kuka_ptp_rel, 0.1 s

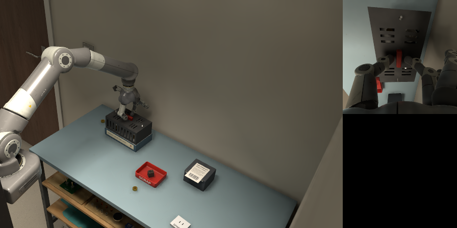R joints 3 54 -22 70 4 66 -31, 735 -184 158, 6 -1 -100, 97 -25 6, 26, tips 0 -27 175, 30 116 164, 0 22 178, -30 117 164. Torso joints 873. Base. Camera -629 -861 1272, 77 25 -58, 37 -93 9

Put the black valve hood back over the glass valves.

PTP_REL {A1 -0.06, A2 -0.59, A3 -0.15, A4 -0.15, A5 -0.48, A6 0.88, A7 -0.16}
GRIP(28.0)
SET_ring({ring_x 0.0, ring_y 1.6, ring_z -1.2})
